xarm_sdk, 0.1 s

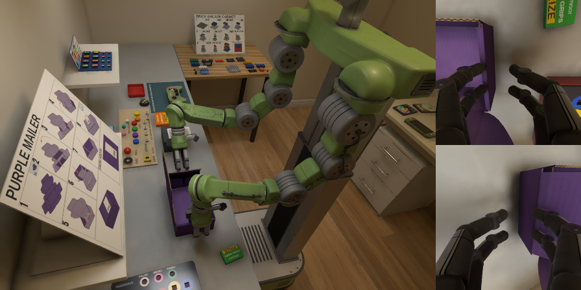R 471 -146 846, -2 48 -88, -3 87 48, 34, tips 18 -8 147, 18 42 148, -18 44 148, -18 -8 147. L 459 186 868, 1 -3 -100, -4 100 -3, 34, tips 18 8 147, 18 -42 147, -18 -42 147, -18 8 147. Base. Camera 607 677 1767, -25 -69 -68, -96 24 11
right.set_servo_cartesian([470.6, -146.1, 846.3, 151.1, -0.2, -177.8])
right.set_gripper_position(227)
right.move_thumb(18.2, -7.7, 146.9)
right.move_index(18.4, 42.0, 147.9)
right.move_middle(-18.4, 43.5, 147.5)
right.move_ring(-18.4, -7.9, 146.5)
left.set_servo_cartesian([458.8, 185.9, 867.7, -178.5, 0.4, -177.9])
left.set_gripper_position(231)
left.move_thumb(18.1, 8.2, 147.0)
left.move_index(18.4, -42.0, 147.4)
left.move_middle(-18.4, -41.9, 147.5)
left.move_ring(-18.4, 7.9, 146.6)
base.move(0.0, 0.0, 0.0)

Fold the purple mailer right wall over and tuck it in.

right.set_servo_cartesian([470.3, -129.2, 846.9, 150.6, -0.4, -177.8])
right.set_gripper_position(239)
right.move_index(18.4, 43.9, 146.5)
right.move_middle(-18.4, 45.5, 144.5)
right.move_ring(-18.4, -7.4, 145.8)
left.set_servo_cartesian([457.9, 188.3, 857.5, -180.3, 0.0, -177.6])
left.set_gripper_position(222)
left.move_thumb(17.8, 7.9, 147.5)
left.move_index(18.4, -41.0, 148.3)
left.move_middle(-18.4, -41.7, 148.4)
left.move_ring(-18.4, 7.8, 146.6)
